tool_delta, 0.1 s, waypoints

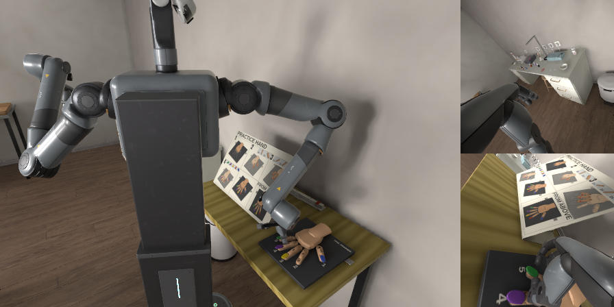R 207 689 739, 19 98 2, 9 -3 100, 12, tips 17 26 108, 26 66 110, 6 43 70, -13 40 62. L -662 275 1028, 0 100 0, 10 0 -99, 96, tips 17 13 122, 29 -106 123, 6 -107 125, -18 -107 121. Base. Camera 716, 0 42 91, 100 0 0

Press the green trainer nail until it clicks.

R500500500500500500501t500500499i500501500m500500503r500500503 L500500500 B500500500
